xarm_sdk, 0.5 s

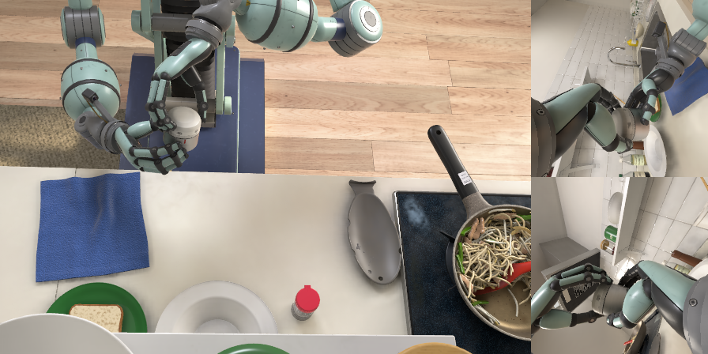R 612 34 231, -13 93 35, 95 1 32, 55, tips 15 13 124, 20 83 125, 5 83 125, -12 77 122. L 601 44 262, 75 19 -63, -43 86 -26, 56, tips 15 -11 124, 21 -82 125, 4 -81 125, -12 -77 122. Camera 1122 124 1112, -44 7 -90, 0 100 7
right.set_servo_cartesian([611.7, 34.2, 230.5, 42.7, -61.4, -128.6])
right.set_gripper_position(487)
right.move_thumb(15.4, 13.1, 124.3)
right.move_index(20.4, 83.2, 125.4)
right.move_middle(4.5, 83.0, 125.3)
right.move_ring(-12.3, 76.5, 121.7)
left.set_servo_cartesian([600.5, 43.7, 262.4, -157.4, 46.9, -136.4])
left.set_gripper_position(497)
left.move_thumb(15.2, -10.6, 124.3)
left.move_index(21.3, -82.2, 125.4)
left.move_middle(3.7, -81.3, 124.8)
left.move_ring(-12.4, -77.0, 122.0)

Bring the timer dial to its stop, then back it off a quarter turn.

right.set_servo_cartesian([611.7, 34.2, 230.7, 42.8, -61.4, -128.7])
right.set_gripper_position(355)
right.move_thumb(18.1, 48.0, 115.3)
right.move_index(20.4, 61.1, 121.5)
right.move_middle(4.6, 70.7, 123.3)
right.move_ring(-12.3, 76.3, 121.6)
left.set_servo_cartesian([599.1, 45.8, 264.3, -170.4, 55.9, -182.8])
left.set_gripper_position(364)
left.move_thumb(15.4, -25.2, 122.7)
left.move_index(21.0, -72.9, 124.6)
left.move_middle(3.8, -77.8, 124.7)
left.move_ring(-12.4, -76.7, 122.0)
